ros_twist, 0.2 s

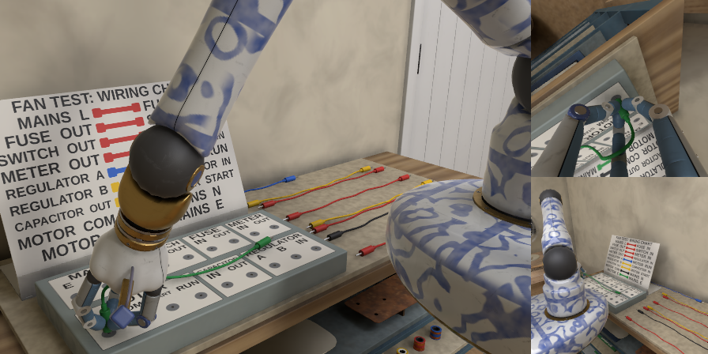R 356 465 76, 42 15 -90, 78 45 44, 5, tips 0 -7 144, 11 6 146, -11 5 146. Base. Camera -195 664 461, 73 -60 -34, -63 -77 0

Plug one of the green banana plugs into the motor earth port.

twist: {linear: {x: -0.002, y: -0.001, z: -0.024}, angular: {x: 0.00, y: 0.00, z: 0.00}}
gripper: {position: 0.023}
thumb: {thumb_x: 0.000, thumb_y: 0.000, thumb_z: 0.000}
index: {index_x: 0.000, index_y: 0.000, index_z: 0.000}
middle: {middle_x: 0.000, middle_y: 0.000, middle_z: 0.000}
cmd_vel: {linear: {x: 0.000, y: 0.000}, angular: {z: 0.00}}
